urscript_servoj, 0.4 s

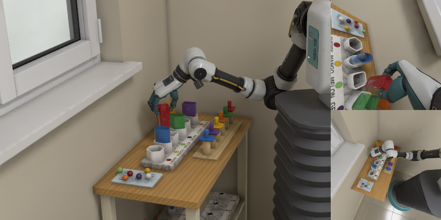R joints 9 27 112 14 -78 -12, 482 -389 142, 9 -36 -93, 97 23 0, 36, tips 15 20 124, 24 71 126, 6 71 125, -10 42 56, -22 41 51. Torso joints 393. Base. Camera 576 1447 809, -5 -94 -34, -100 7 -5
servoj([0.1520, 0.4772, 1.9577, 0.2519, -1.3623, -0.2115])
rq_move(159)
set_thumb([0.015, 0.020, 0.124])
set_index([0.024, 0.071, 0.126])
set_middle([0.006, 0.071, 0.125])
set_ring([-0.010, 0.042, 0.056])
set_little([-0.022, 0.041, 0.051])
set_torso([0.393])
set_base([0.000, 0.000, 0.0000])

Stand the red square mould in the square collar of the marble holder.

servoj([0.2118, 0.2639, 1.9242, -0.1157, -1.4822, -0.0519])
rq_move(198)
set_thumb([0.016, 0.032, 0.122])
set_index([0.023, 0.063, 0.124])
set_middle([0.006, 0.066, 0.124])
set_little([-0.021, 0.041, 0.051])
